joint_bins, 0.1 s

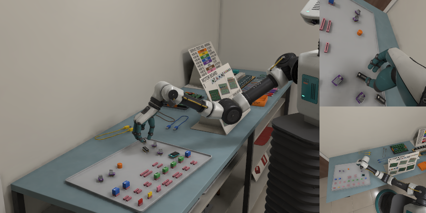R joints 54 13 68 13 -81 -7, 676 -332 66, -2 -1 -100, 100 3 -2, 21, tips 15 29 124, 23 65 126, 6 65 125, -10 40 66, -21 39 60. Torso joints 280. Base. Camera 1292 1087 722, -41 -85 -31, -90 44 0

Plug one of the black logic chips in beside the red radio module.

127 128 129 128 128 128 56 128 128 128 128 128 128 128 128 128 128 128 128 128 128 128 128 128 128 128
